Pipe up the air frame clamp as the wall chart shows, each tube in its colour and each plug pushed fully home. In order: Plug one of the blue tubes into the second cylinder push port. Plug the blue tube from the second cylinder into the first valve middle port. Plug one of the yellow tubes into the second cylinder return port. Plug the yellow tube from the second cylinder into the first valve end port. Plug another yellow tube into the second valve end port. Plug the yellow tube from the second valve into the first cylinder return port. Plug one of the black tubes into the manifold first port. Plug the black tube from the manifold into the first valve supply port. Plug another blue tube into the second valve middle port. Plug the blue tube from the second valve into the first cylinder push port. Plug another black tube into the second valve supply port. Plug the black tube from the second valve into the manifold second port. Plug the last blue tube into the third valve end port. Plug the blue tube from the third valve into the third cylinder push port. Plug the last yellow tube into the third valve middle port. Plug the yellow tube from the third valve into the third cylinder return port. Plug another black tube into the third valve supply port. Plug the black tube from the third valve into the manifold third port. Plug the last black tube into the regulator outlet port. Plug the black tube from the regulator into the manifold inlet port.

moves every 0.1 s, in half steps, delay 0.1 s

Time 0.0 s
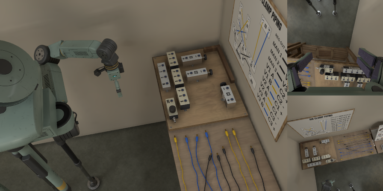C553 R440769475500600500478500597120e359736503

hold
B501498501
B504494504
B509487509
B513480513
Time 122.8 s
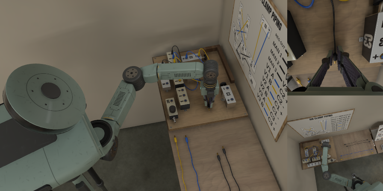C553 R550814474500600496600499498011e460763480

R449388564536548493500
R439402573539556489500
R430420585545562483500e373468519
R424440590542564477500e349500519
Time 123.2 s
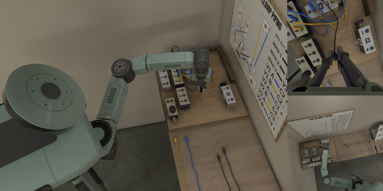C553 R540793486508598517595498468011e447749482

R419462594540566471500
R417476596536566465500
R415484599531566462500
R411490601527564458500
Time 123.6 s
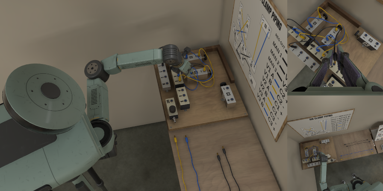C553 R524783505539585534569497428011e412755484

R410504605523560456500
R412520605517556459500
R430552585511546465500
R450580562508536471500
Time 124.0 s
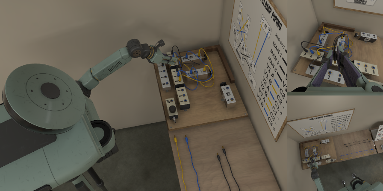C553 R505783526574563522531496405011e386782477

R471584538505522482500
R485564519
R494538504
hold
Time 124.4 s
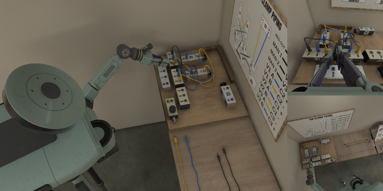C553 R498798536585551510514496401011e385801471

hold
hold
R498516502
R494530504
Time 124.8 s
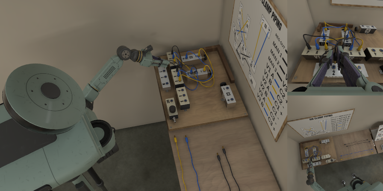C553 R497800536585552510514497401011e385802471

R494536504
R498528500
R500522498
R500516500
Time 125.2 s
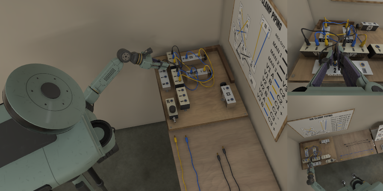C553 R496806536585552510514496401011e385805469

R494510498
R490508499
R484508497
R482510497
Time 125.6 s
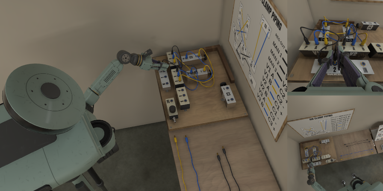C553 R496807536586550511514497401011e385807468

R486516497
R494524498
R496528500500502500500
R498526500500502496500
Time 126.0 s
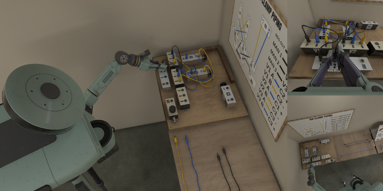C553 R493807536586550511514497401011e383808467

R502530500
R504528500
hold
R504520500
